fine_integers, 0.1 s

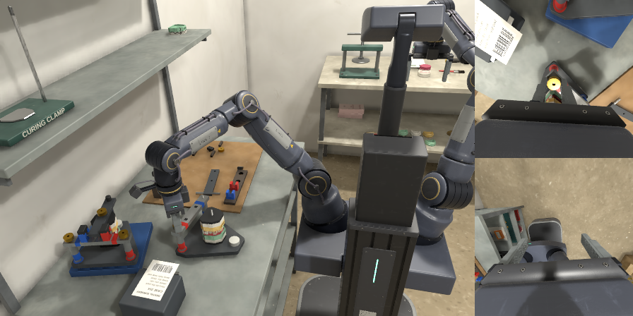R 418 -152 311, 0 0 -100, 0 -100 0, 110. L -270 540 116, 0 1 -100, 84 55 0, 26. Base. Camera -953 124 799, 81 26 -53, 27 -96 -7
41752,-15225,31139,31406,0,-21,11000,-27001,54041,11553,-14952,-27582,-72,2605,0,0,0

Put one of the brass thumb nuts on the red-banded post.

41773,-15243,31130,31417,0,-15,11000,-27010,53932,11511,-20909,-23459,-13,2008,1,-6,-2
